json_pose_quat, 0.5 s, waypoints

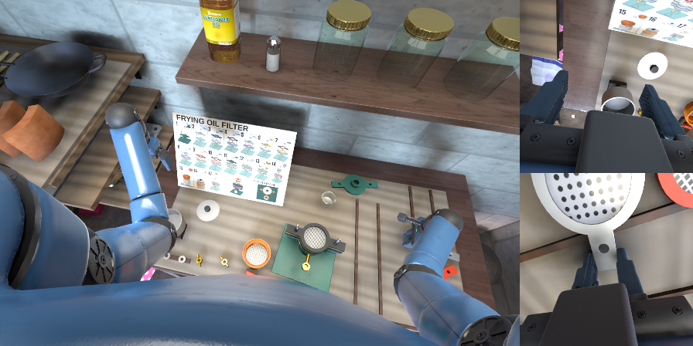R 435 -490 804, 0 0 -100, -99 15 0, 28. L 457 445 1030, 0 0 -100, 0 -100 0, 94. Base. Camera 95 13 1734, 48 10 -87, 19 -98 0
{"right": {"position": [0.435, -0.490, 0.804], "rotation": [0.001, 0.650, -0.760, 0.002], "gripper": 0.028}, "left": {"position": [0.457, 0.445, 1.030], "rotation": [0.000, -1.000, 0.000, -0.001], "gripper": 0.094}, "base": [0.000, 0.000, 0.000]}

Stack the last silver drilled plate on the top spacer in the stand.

{"right": {"position": [0.432, -0.482, 0.834], "gripper": 0.000}}
